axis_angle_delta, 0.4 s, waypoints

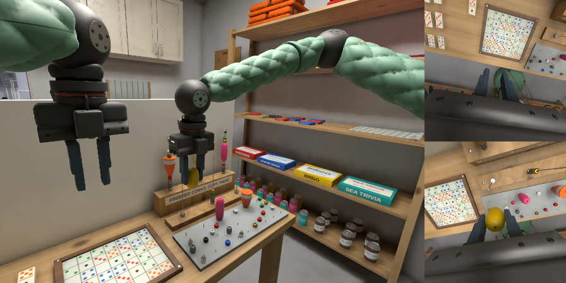R 644 178 173, 0 0 -100, 5 -100 0, 37. L 568 410 257, 0 0 -100, 5 -100 0, 24. Camera 215 438 401, 77 -58 -25, -60 -80 3

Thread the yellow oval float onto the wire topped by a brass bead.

right position: 5.9 -11.1 9.8; rotation: -0.78 0.61 -0.16 0.1; gripper: 3.5
left position: 0.0 0.0 0.0
